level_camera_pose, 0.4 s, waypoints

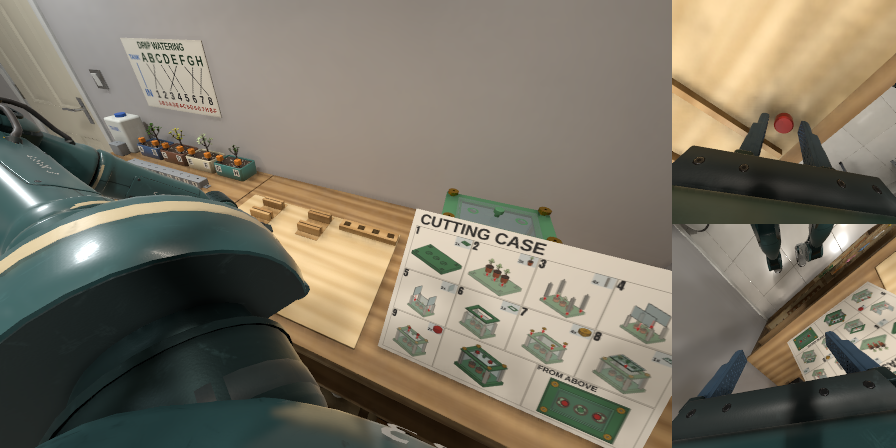R 315 160 -4, 0 100 0, -61 0 80, 110. L -243 512 434, 0 100 1, 3 1 -100, 42. Base. Head 53 38. Camera 543, 0 62 78, 100 0 0
R579540249500600500439500580110 L439628359500600501503501400042 B500500500 E500500

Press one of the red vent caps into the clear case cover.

L439629359500600501503501400002
